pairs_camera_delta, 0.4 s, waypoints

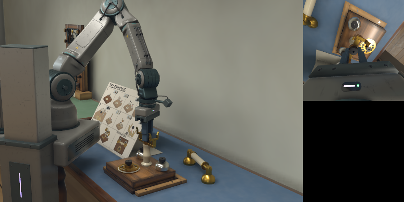R -16 136 1391, -1 97 22, -47 19 -86, 26. Base. Camera 606, 2 -97 -23

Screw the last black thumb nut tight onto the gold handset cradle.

position x=+0 y=+0 z=+0 rotation rx=-0.6 ry=+8.2 rz=+2.2 grip=-12 | base forward=+0 left=+0 turn_left=+0.0
